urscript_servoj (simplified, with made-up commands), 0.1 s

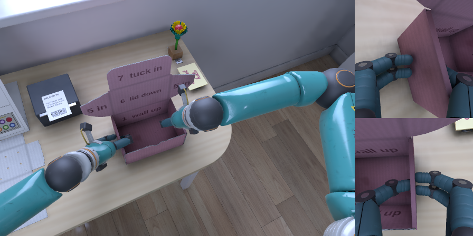R joints 114 61 -77 120 -115 83 -2, 540 -103 60, 44 -1 -90, -1 -100 0, 2, tips 0 -11 128, 12 8 130, -12 8 129. L joints 94 74 -72 120 -121 35 -18, 552 72 30, 45 -59 -67, -32 -81 50, 10, tips 0 17 129, 12 -10 128, -12 -10 128. Torso joints 319. Base. Camera 238 109 746, 39 -27 -88, -40 -91 11
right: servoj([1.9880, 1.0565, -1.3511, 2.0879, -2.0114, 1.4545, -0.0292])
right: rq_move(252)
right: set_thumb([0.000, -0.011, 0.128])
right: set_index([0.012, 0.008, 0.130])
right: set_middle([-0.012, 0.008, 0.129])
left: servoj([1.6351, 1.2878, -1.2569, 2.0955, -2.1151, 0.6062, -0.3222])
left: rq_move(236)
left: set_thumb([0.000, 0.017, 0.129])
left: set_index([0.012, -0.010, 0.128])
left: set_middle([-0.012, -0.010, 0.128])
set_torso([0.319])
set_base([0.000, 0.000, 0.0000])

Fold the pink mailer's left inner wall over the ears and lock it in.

right: servoj([1.9815, 1.0538, -1.3562, 2.0823, -2.0129, 1.4480, -0.0333])
right: rq_move(255)
right: set_thumb([0.000, 0.001, 0.122])
right: set_index([0.012, -0.002, 0.124])
right: set_middle([-0.012, -0.003, 0.122])
left: servoj([1.6036, 1.2704, -1.2658, 2.0761, -2.1491, 0.5780, -0.3217])
left: rq_move(255)
left: set_thumb([0.000, 0.008, 0.126])
left: set_index([0.012, -0.006, 0.128])
left: set_middle([-0.012, -0.006, 0.128])
set_base([0.000, 0.000, -0.0001])
